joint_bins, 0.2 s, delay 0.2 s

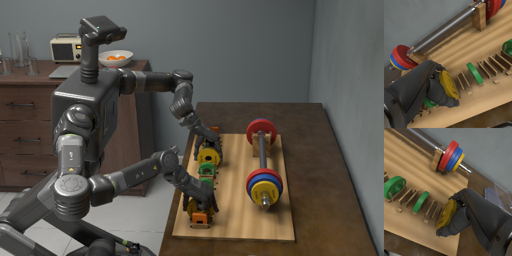R joints 66 74 -66 126 52 -61 59, 465 -271 59, 0 14 -99, 100 1 0, 60, tips 15 -5 124, 15 97 126, 6 44 67, -9 40 59, -21 40 53. L joints 83 39 -86 125 40 -83 91, 460 72 58, 0 -13 -99, -100 -1 0, 56, tips 15 1 125, 15 -95 126, 6 -44 67, -10 -40 59, -21 -40 54. Torso joints 191. Base. Camera 615 -1563 951, -12 90 -42, 99 11 -3

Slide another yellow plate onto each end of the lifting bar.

135 129 133 130 138 121 124 122 128 128 128 128 128 128 128 128 127 127 129 128 128 128 128 139 130 135 130 144 124 125 110 128 128 128 128 128 128 128 128 127 128 128 128 128 128 127 128 128 128 128
